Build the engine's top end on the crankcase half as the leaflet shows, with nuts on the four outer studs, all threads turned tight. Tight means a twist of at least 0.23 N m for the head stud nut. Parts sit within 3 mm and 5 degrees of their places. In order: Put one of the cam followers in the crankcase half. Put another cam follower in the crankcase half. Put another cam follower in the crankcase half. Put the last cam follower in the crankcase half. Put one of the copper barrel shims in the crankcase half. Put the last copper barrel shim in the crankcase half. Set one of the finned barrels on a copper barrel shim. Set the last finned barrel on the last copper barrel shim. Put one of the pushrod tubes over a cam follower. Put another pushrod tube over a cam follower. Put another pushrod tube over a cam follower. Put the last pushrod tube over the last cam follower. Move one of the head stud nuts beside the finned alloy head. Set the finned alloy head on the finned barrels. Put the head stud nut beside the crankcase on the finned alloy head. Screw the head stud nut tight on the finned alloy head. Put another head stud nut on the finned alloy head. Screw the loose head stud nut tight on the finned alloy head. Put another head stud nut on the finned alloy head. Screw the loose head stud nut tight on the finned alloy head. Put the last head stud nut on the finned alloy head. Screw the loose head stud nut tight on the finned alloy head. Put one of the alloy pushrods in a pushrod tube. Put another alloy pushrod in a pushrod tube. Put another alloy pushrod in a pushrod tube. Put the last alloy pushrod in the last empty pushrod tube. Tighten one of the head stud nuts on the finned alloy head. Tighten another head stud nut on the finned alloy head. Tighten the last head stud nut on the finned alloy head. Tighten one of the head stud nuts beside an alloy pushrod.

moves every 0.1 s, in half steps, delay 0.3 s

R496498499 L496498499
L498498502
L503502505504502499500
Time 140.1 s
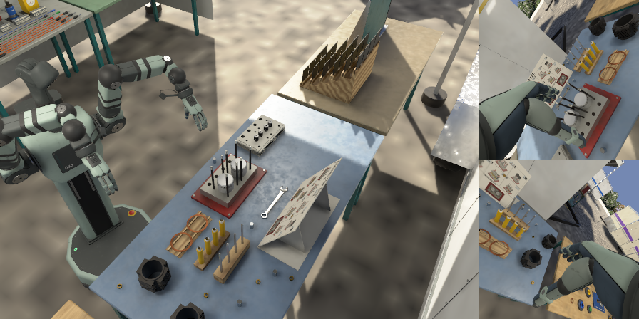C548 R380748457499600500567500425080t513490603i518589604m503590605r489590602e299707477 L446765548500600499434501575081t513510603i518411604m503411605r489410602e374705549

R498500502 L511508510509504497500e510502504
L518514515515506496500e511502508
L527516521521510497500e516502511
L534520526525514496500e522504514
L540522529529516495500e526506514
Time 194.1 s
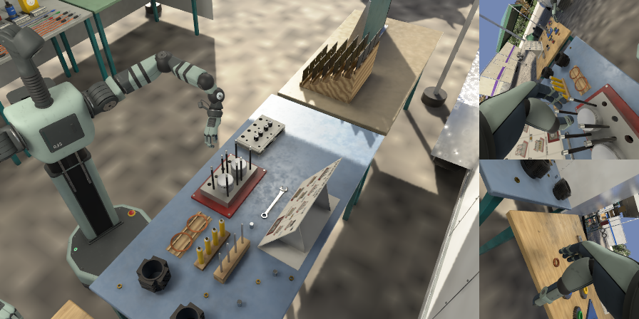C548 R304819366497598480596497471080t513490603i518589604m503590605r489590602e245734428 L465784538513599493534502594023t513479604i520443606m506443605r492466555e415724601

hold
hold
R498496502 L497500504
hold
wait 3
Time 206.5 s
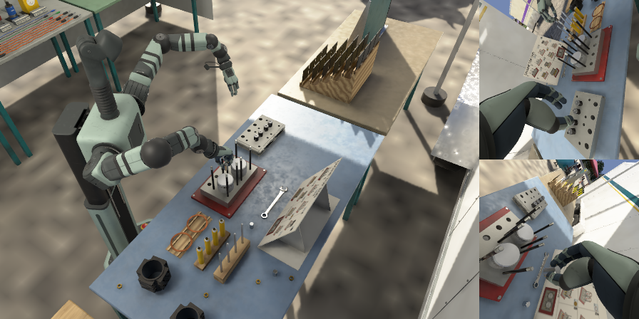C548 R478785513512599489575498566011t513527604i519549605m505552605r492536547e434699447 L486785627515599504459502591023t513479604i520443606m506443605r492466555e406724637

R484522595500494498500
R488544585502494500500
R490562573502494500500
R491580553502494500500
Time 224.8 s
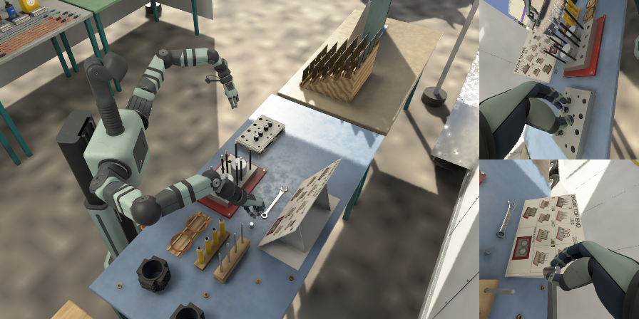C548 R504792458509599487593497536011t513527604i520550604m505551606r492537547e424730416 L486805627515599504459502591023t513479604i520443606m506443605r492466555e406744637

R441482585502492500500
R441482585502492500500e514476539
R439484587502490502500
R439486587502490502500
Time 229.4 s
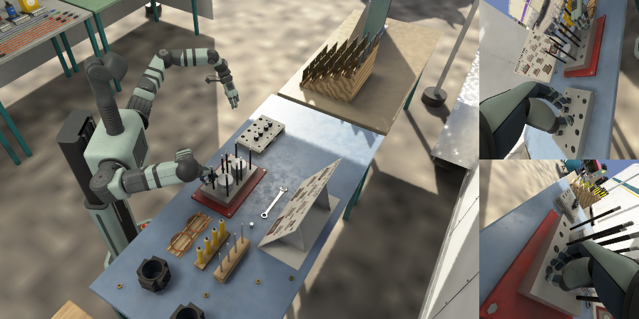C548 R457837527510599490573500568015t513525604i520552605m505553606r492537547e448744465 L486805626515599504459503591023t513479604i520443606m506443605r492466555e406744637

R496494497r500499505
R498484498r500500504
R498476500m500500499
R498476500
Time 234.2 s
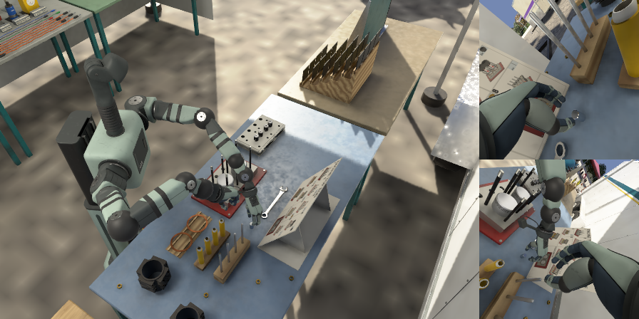C548 R483785457510599491573499569022t513522604i520557605m505557605r492534555e408733403 L506840476497600495455503589031t512482604i520439605m506439605r492466555e456761550

hold
hold
R497498504 L497496504
R497498506 L497496506
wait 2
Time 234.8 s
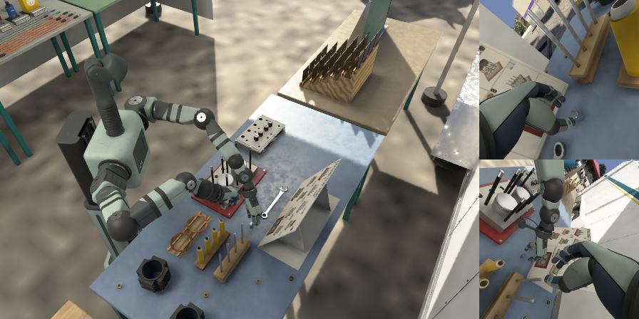C548 R483785457510599491573499569022t513522604i520557605m505557605r492534555e408733403 L506840476497600495455504589031t512482604i520439605m506439605r492466555e456761551

hold
L498516502
L496534501
L494538501498500502500
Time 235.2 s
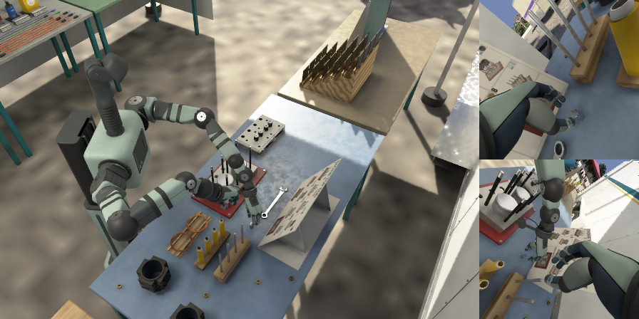C548 R483785457510599491573499569022t513522604i520557605m505557605r492534555e408733403 L506839476497600495455504589031t512482604i520439605m506439605r492466555e457760551

L495534503
L495520503
hold
hold
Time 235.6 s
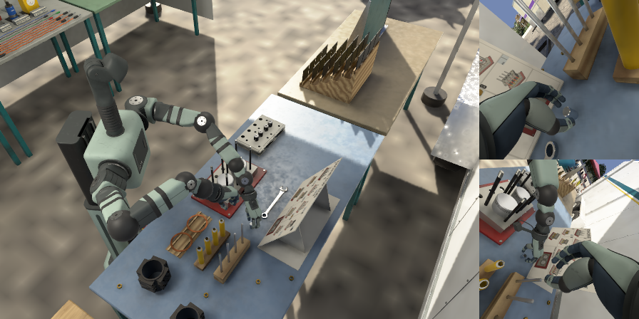C548 R483785457510599491573499569022t513522604i520557605m505557605r492534555e408733403 L505847476496600494455504589031t512482604i520439605m506439605r492466555e456766549

Lt500498500i500501500m500502500
Lt500494500i500504500m500506500
Lt500491500i500508500m500509500
Lt500490500i500510500m500506500
Lt500496500i500504500m500506500
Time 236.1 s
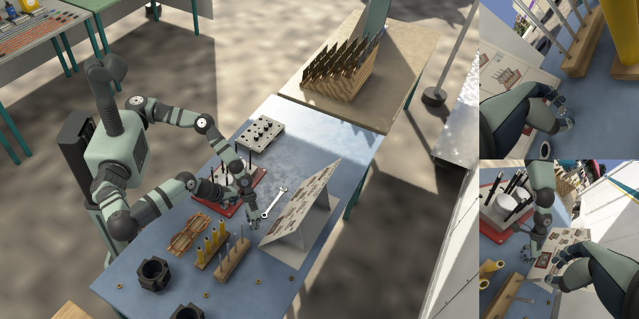C548 R483785457510599491573499569022t513522604i520557605m505557605r492534555e408733403 L505848476496600494455504589028t513481604i520440605m506441605r492466555e456767549

Lt500497500i500504500
Lt500498499i499500500m500503499
Lt501493498i499502500m499504498r500500499
Lt501489497i499503499m499505497r500500497
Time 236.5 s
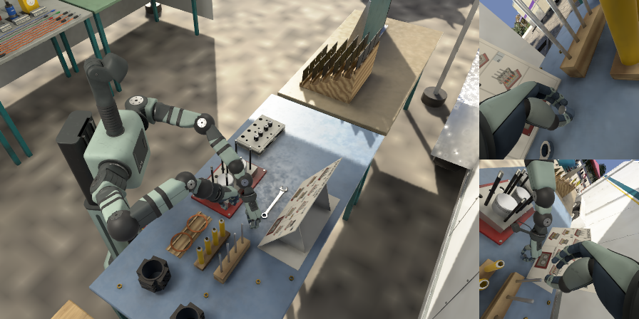C548 R483785457510599491573499569022t513522604i520557605m505557605r492534555e408733403 L505848476496600494455504589014t513474605i520448605m506448606r492466555e456767549

Lt501490497
Li500504499m500506498
L498488502t500493498i500503499m500505498r500500498
L498478502t500494498r500500498e499494506
L497474504r500500498
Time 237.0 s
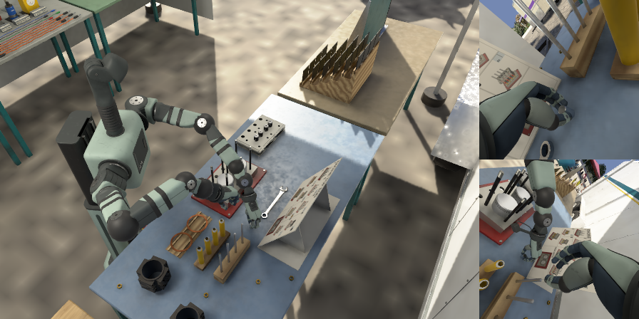C548 R483785457510599491573499569022t513522604i520557605m505557605r492534555e408733403 L505848476496600494455504589012t513472604i520448605m505448605r492466552e456767549

L497478504r500500498
L498484502
hold
Lt500493498r500499499
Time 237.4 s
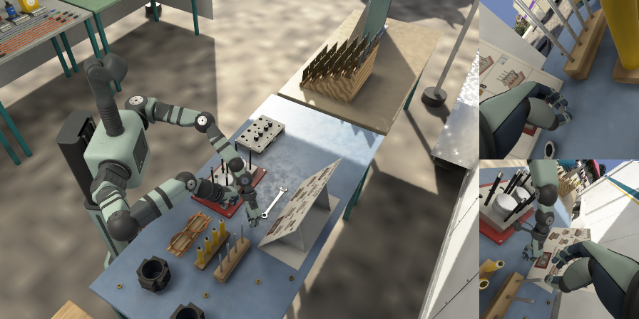C548 R483785457510599491573499569022t513522604i520557605m505557605r492534555e408733403 L505844476496600494455504589012t513473604i520449605m505448605r492466550e457764551

hold
L498494502
L498472502
L498444502r500499499
L497416504
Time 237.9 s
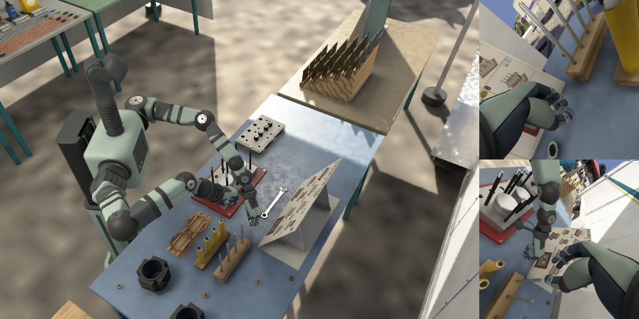C548 R483785457510599491573499569022t513522604i520557605m505557605r492534555e408733403 L505843476496600494455504589012t513473604i520449605m505448605r492465549e457764551

L496398501
L496392501
L498392502
L498392502t500492498i499503499m500505498e487448504
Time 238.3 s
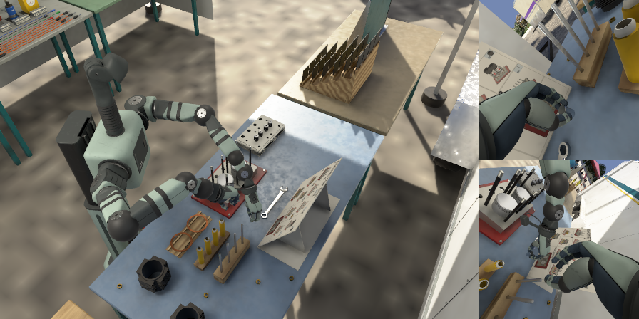C548 R483785457510599491573499569022t513522604i520557605m505557605r492534555e408733403 L505829476497600494455504589012t513473604i520449605m505448605r492465548e456752554

L497392504t500490497m500506498r500499499e485452504
L494396511500496500500t500489497i499504499
L492408521500492500500
L485442540500482502500
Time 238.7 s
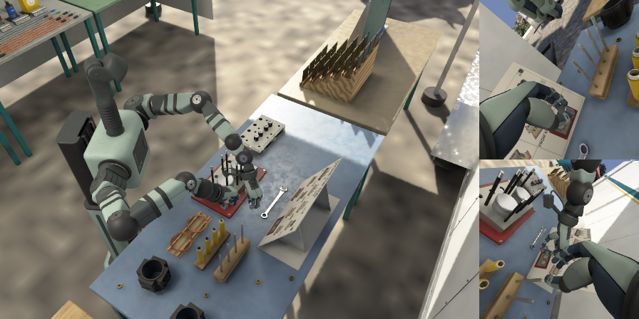C548 R483785457510599491573499569022t513522604i520557605m505557605r492534555e408733403 L505806476497600494455504589012t513473604i520449605m505448605r492464548e454738556

L482476558500470500500m500507497
L481492568500464500500
L478498571500464500500
L478500571502464500500
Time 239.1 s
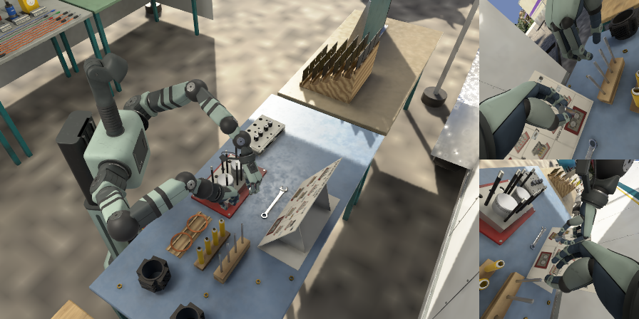C548 R483785457510599491573499569022t513522604i520557605m505557605r492534555e408733403 L503790482497600494445504584011t512472604i520449605m505448606r492463547e450728565

L478498571502464500500t500492498i499503499m499506498e488488551
L478498571500464500500t500494498m499505498
L478498571500462500500t500493498
L478498571502462500500i500502499
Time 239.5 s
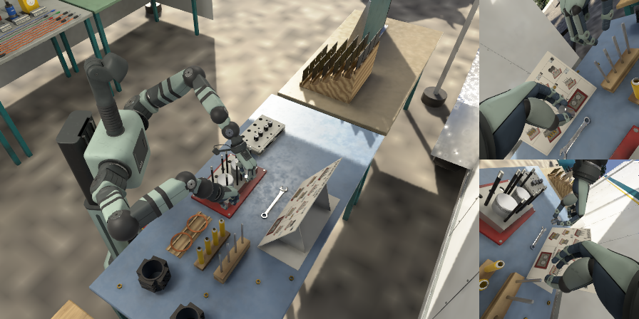C548 R483785457510599491573499569022t513522604i520557605m505557605r492534555e408733403 L499789498499600493424504565011t512472604i520449605m506448606r492463547e447723578

L478500571502464500500
L478498571500464500500
L476498571500464500500
L476498571502464500500
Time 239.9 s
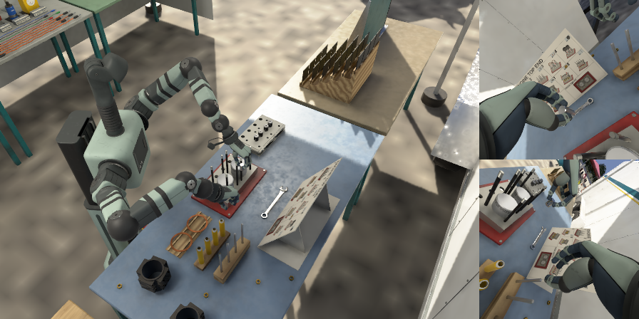C548 R483785457510599491573499569022t513522604i520557605m505557605r492534555e408733403 L494789513501600493409504541012t512473604i519449605m505448606r492463547e442720587

L478498571502464502500e486492522
L478498571502464502500e486494522
L478500571502464500500t501492498i499503500m500506498e485492520
L478500569500464500500t501493498i500502500m500505498e479486515
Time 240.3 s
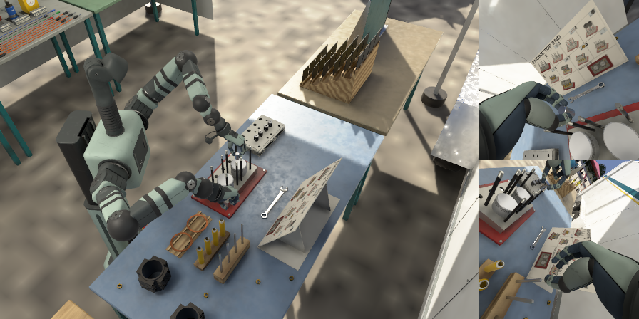C548 R483785457510599491573499569022t513522604i520557605m505557605r492534555e408733403 L490789529503600494401503514012t512473604i520449605m505448606r492463547e438717593

L478498569500464500500t501492498i500503499e471474505
L478498571502462500500t500493498e466466498
L478500569502464500500e472474499
L480510561502466500500e484486499
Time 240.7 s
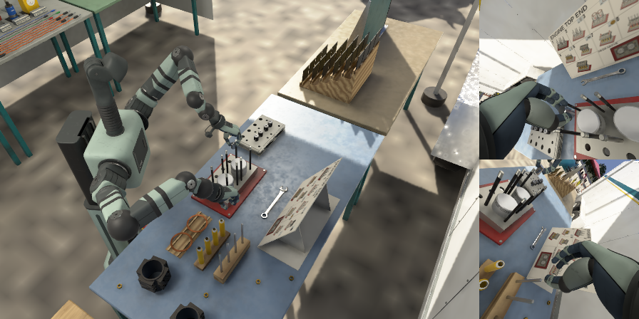C548 R483785457510599491573499569022t513522604i520557605m505557605r492534555e408733403 L485790545504600495401503486012t512473604i520449605m505448606r492463547e432713597

L483528554502470500500e495492491
L490562533502484500500e521510483
L496590513500496500500
L497604504
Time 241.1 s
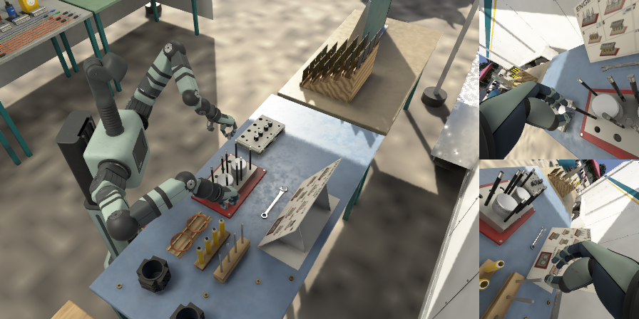C548 R483785457510599491573499569022t513522604i520557605m505557605r492534555e408733403 L481791559504600497408503460012t512473604i520449605m505448606r492463547e428709597

L496606499500500500500t501491498m500506498
L496604499t500492498m500505498
L496596499t501491497m500506497
L496574501t501490497i499503499e541560485
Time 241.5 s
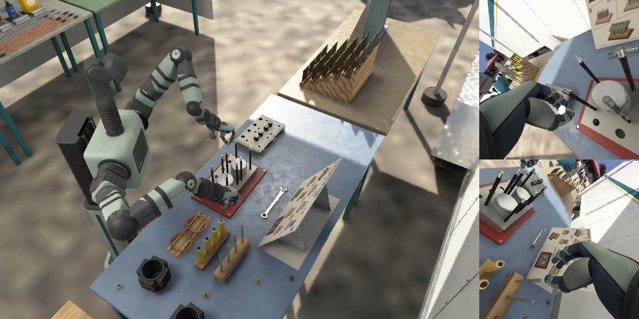C548 R483785457510599491573499569022t513522604i520557605m505557605r492534555e408733403 L481812562504600497410502456012t512473604i520449605m505448606r492463547e440718591

L498550502t501489497i499504499m500507497
L498526502t500491498i499503500m500506498
Lt500493498i499502500m499505498
Lm499505498
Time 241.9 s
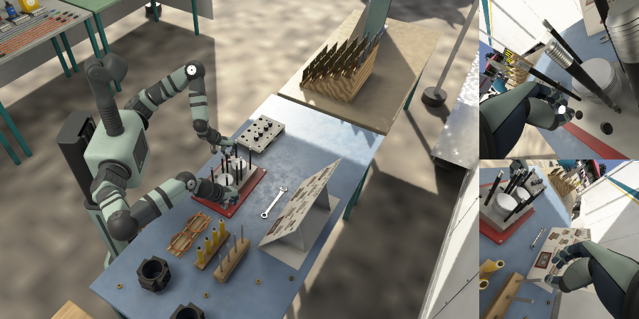C548 R483785457510599491573499569022t513522604i520557605m505557605r492534555e408733403 L480831562504600497411502455011t513473604i520449605m506448605r492463547e449731587

hold
hold
L502500500500502502500
L504504501502502502500
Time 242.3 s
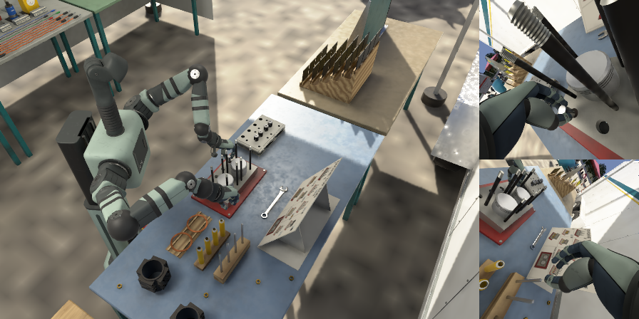C548 R483785457510599491573499569022t513522604i520557605m505557605r492534555e408733403 L480833562504600497410502456012t512473604i519449605m505448606r492463547e450731586

hold
hold
hold
hold
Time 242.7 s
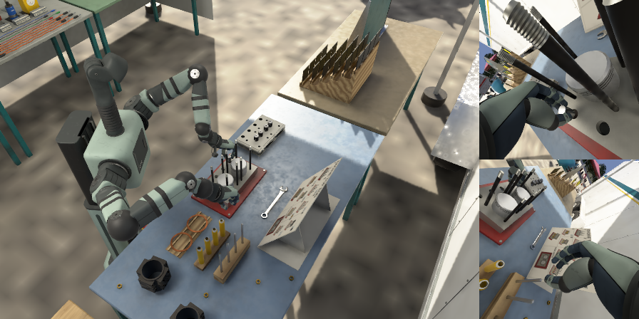C548 R483785457510599491573499569022t513522604i520557605m505557605r492534555e408733403 L481834562503600498410502456012t512473604i519449605m505448606r492463547e450732586

hold
hold
L498500500
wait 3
L498504502
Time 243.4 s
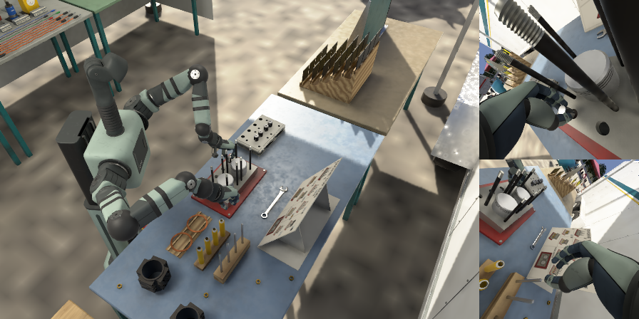C548 R483785457510599491573499569022t513522604i520557605m505557605r492534555e408733403 L481834562503600498410502456012t512473604i519449605m505448606r492463547e450732586

L500510502498500498500
L500514502
L498514502
L498508502
hold
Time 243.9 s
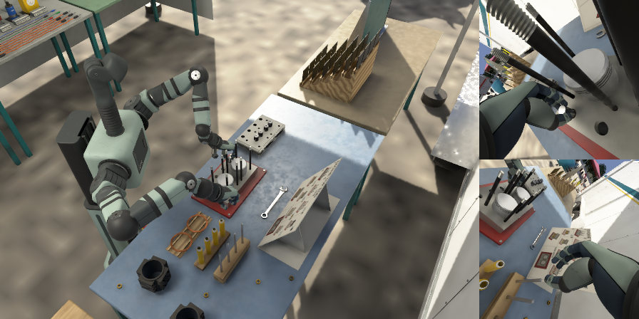C548 R483785457510599491573499569022t513522604i520557605m505557605r492534555e408733403 L481835562504600497410502456012t512473604i519449605m505448606r492463547e451734586

hold
Lt500495498i500502499m500504498
Lt500498500i500501500m500501500
Lt500501500i500499500m500499500
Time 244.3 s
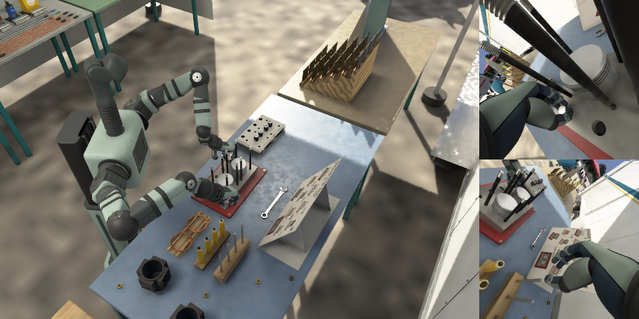C548 R483785457510599491573499569022t513522604i520557605m505557605r492534555e408733403 L481837562504600497410502456012t512473604i519449605m505448606r492463547e451735586

L498500500
Li500498500m500499500
Lt500501500m500499500
Lt500503500i500496500m500497500r500501501
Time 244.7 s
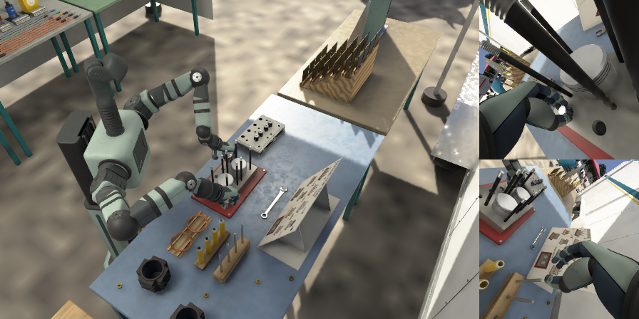C548 R483785457510599491573499569022t513522604i520557605m505557605r492534555e408733403 L481837562504600497410502456014t512475605i520449605m505447606r492463547e451735586

Lt500504500i500496500m500496500r500501504
L498498502
Lr500501505
L498498502r500501504
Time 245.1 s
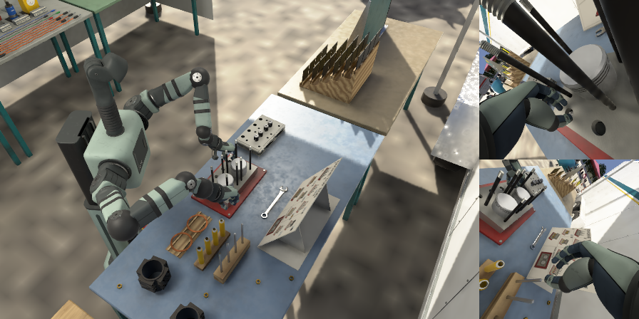C548 R483785457510599491573499569022t513522604i520557605m505557605r492534555e408733403 L481837562504600497410502456018t512476604i520446605m505445606r492464547e451735585

L498488502r500501504
L498478502r500501503
L498476500
L498480500
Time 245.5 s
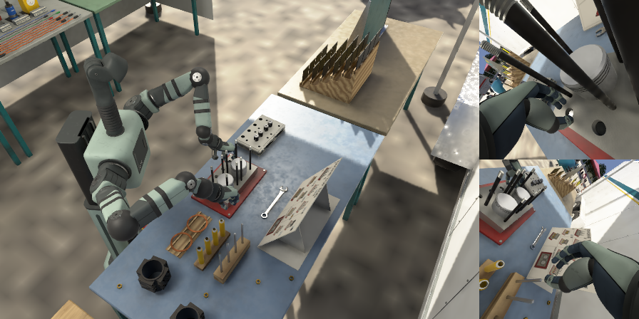C548 R483785457510599491573499569022t513522604i520557605m505557605r492534555e408733403 L481837562504600497410502456023t512478604i520443605m505443606r492465553e451734586

L498488502
hold
hold
R485514516500498500500t500501500i500499500m500499500 L500478500
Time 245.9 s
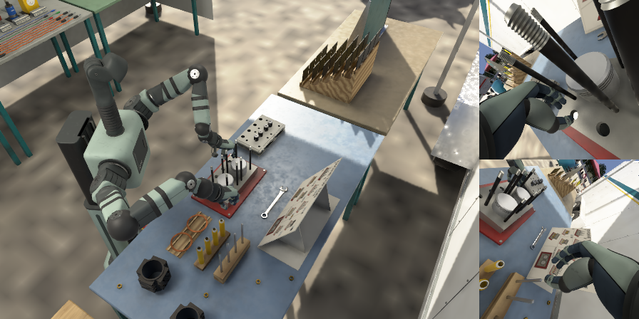C548 R483785457510599491573499569022t513522604i520557605m505557605r492534555e408733403 L481832562504600497410502456023t512478604i520443605m505443606r492466555e449731587

R468530531502496502500t500502500i499499500 L500456500
R454542543504494503500t500506499i499497500m500498500r500500499e507520495 L496438501
R446550554504492503500t500499500i500501500m500501500r500500501e511522496 L496424501
R442556557503490505500t500503500i500498500m500498500r500499500 L498414502
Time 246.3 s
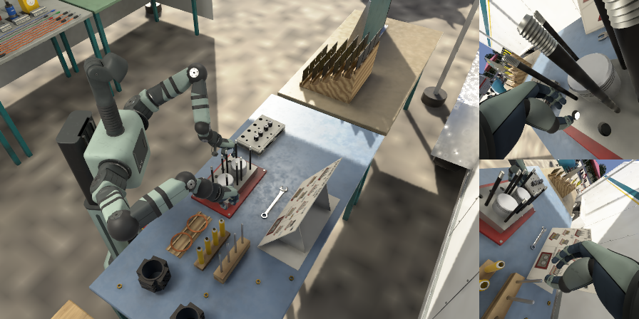C548 R481787460510599491572499569021t513522604i520556605m505556605r492534555e408734402 L481829562504600497410502456023t512478604i520443605m505443606r492466555e447727588

R441558559503490505500t500499500i501500500m500499500r500500501 L500412500
R443558560503490505500t500502500i500498500 L500410500e451460528
R443558560503490505500t500499500i500500501 L498410502e451464526
R444560556503490505500i499500500 L498416502
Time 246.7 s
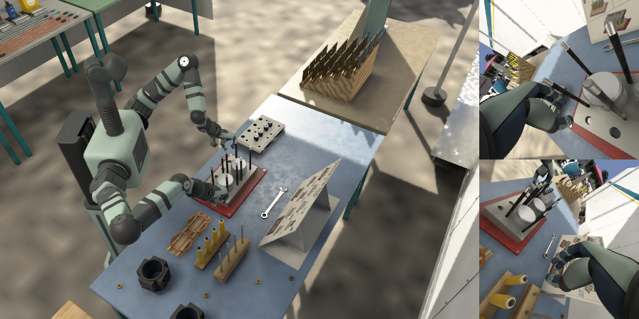C548 R470799471508600494567500574017t513525604i520555605m505555605r492534555e411738402 L481812562504600497410503457023t512478604i520443605m505443606r492466555e437715592

R447566552503490505500 L498422500
R456578543503490505500 L498438500
R468586533503490505500e538558512 L500458500
R481590519503490505500i501500500 L500478500
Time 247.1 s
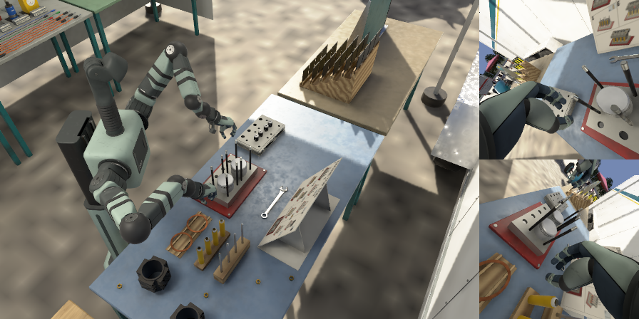C548 R457813484504600496562500579017t513525604i520554605m505555605r492534556e419741406 L481793562504600497410503457023t512478604i520443605m505443606r492466555e426707597

R490586509503492505500
R496568501504494503500 L498498500
R498548500502496500500
R498524500500498500500
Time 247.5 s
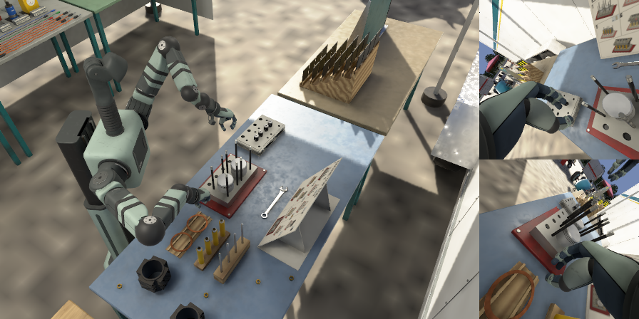C548 R452832490501600499556501583017t513524604i520554605m505555605r492534556e426754408 L481785562504600497410503457023t512478604i520443605m505443606r492466555e423706597

hold
hold
R498514502
R498530502500498500500
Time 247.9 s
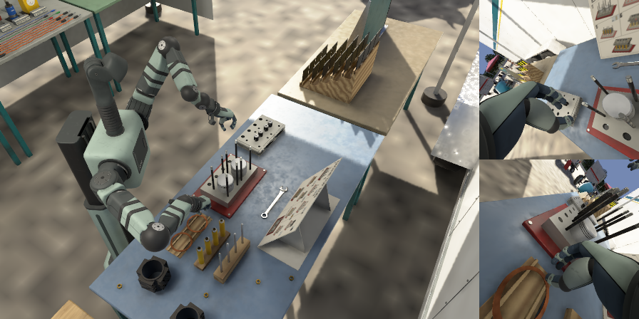C548 R451840490500600500553500585017t513524604i520554605m505555605r492534556e426759408 L481785562504600497410503457023t512478604i520443605m505443606r492466555e423706597

R498534502
R498530502
R498526502
R496522501e500522500
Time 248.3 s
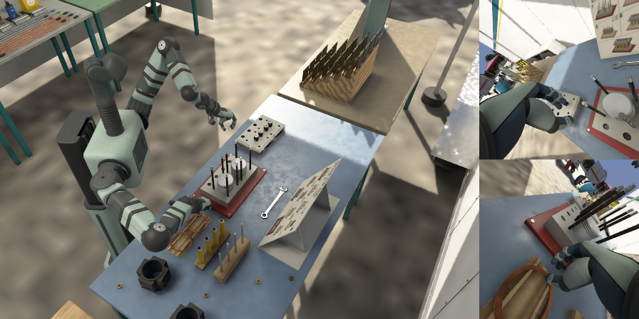C548 R451845490499600500553500585017t513524604i520554605m505555605r492534556e427762409 L481785562504600497410503457023t512478604i520443605m505443606r492466555e423706597

R498514500
hold
R498498500
Ri500499500m500499500
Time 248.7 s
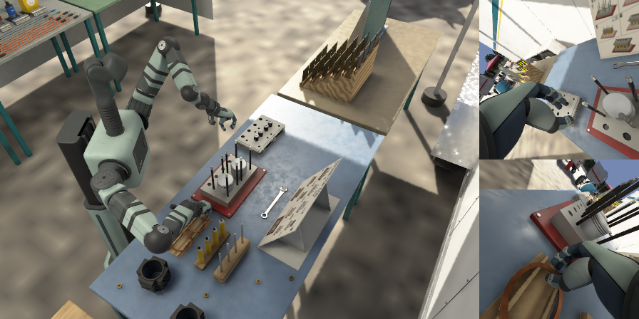C548 R451850491499600500553500585017t513524604i520554605m505555605r492534556e428766410 L481785562504600497410503457023t512478604i520443605m505443606r492466555e423706597

Rt500504500i500495500m500496500
hold
Ri500495500m500496500
Rt500503500i500495500m500496500
Rt500503500i500495500m500496500
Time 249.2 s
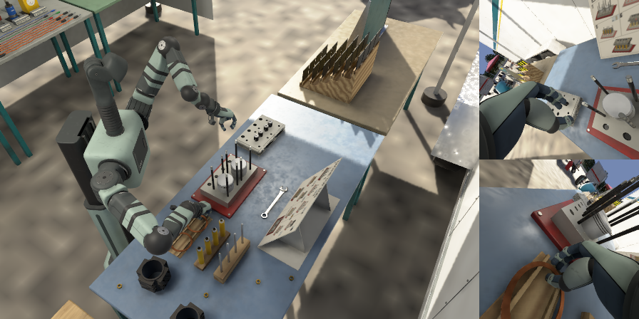C548 R451851490499600500553500585013t513526604i520552605m505552605r492534556e428766409 L481785562504600497410503457023t512478604i520443605m505443606r492466555e423706597

Rt500503500i500495500m500496500
Rt500503500i499495500m500495500
Rt500499500i499500499m500495500
Rt500502500i499497499m500500499
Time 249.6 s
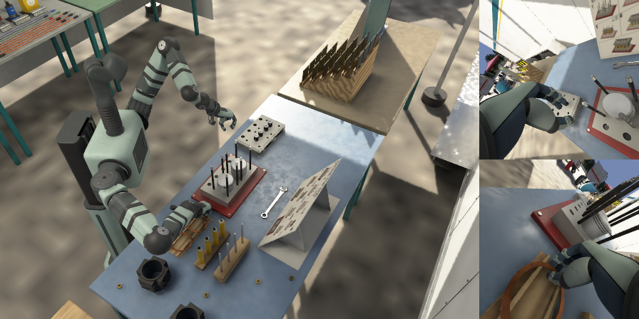C548 R451851490499600500553500585005t513529604i521546606m505548605r492534556e428766409 L481785562504600497410503457023t512478604i520443605m505443606r492466555e423706597

Rt500507498i499496499m500499499r500500499
Rt501512496i499495498m500498498r500500497
Rt501509497i499495498
Rt501509498i499494498m500496499
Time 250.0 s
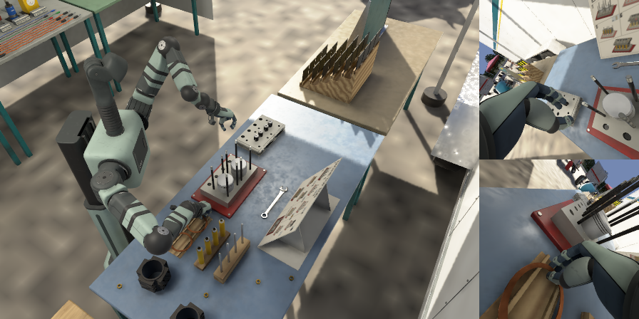C548 R451850490499600500553500585004t513528605i520545606m505545605r492534556e428766409 L481785562504600497410503457023t512478604i520443605m505443606r492466555e423706597

Rt501507498r500500498
Rr500500498
Rt500505498i499495498m499498499r500500498
Rr500500498
